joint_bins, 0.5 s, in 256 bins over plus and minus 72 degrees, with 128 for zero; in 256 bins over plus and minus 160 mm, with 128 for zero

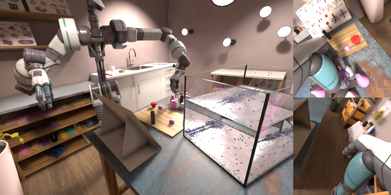R joints -3 44 14 140 38 -87 25, 447 -362 252, 0 0 -100, 100 0 0, 119, tips 21 -14 152, 30 130 154, 6 130 155. L joints 78 94 -103 107 127 -42 -85, 396 509 127, 0 0 -100, -37 93 -1, 23, tips 21 -33 153, 29 -76 155, 6 -77 154. Torso joints 554. Camera 1262 -199 470, -84 42 -34, 47 88 -7

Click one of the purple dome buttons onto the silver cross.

128 128 128 128 128 128 128 255 128 128 128 128 128 128 128 128 128 128 127 128 128 128 129 127 55 126 139 130 128 120 130 128 124 129 128
